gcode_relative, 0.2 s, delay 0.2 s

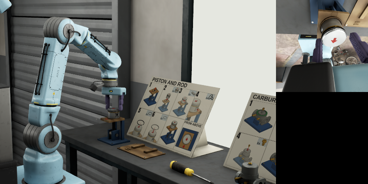R 418 64 152, -10 -9 -99, 31 -95 6, 57. Camera -719 -1497 563, 63 76 -18, 77 -64 1

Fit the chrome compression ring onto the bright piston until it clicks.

G91 G1 X-0.8 Y1.7 Z1.9 A1.4 B-1.8 C-0.1 S57.1
